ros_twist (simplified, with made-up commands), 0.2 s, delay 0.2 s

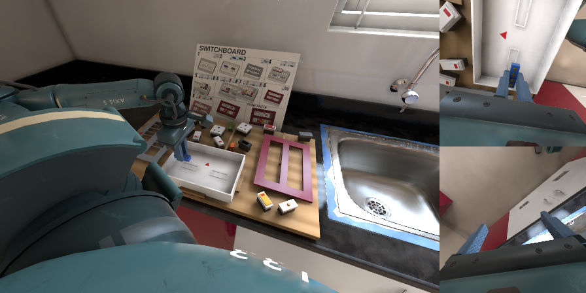R 390 -546 301, 0 0 -100, 0 100 0, 110. L 255 415 80, 0 1 -100, -89 -46 0, 15. Base. Head 47 43. Camera 85 61 468, 49 54 -69, 74 -68 0

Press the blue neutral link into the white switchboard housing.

right_twist: {linear: {x: 0.000, y: 0.000, z: 0.000}, angular: {x: 0.00, y: 0.00, z: 0.00}}
right_gripper: {position: 0.110}
left_twist: {linear: {x: 0.003, y: -0.003, z: -0.016}, angular: {x: 0.02, y: 0.03, z: 0.02}}
left_gripper: {position: 0.007}
cmd_vel: {linear: {x: 0.000, y: 0.000}, angular: {z: 0.00}}
head: {pan: 0.00, tilt: 0.00}
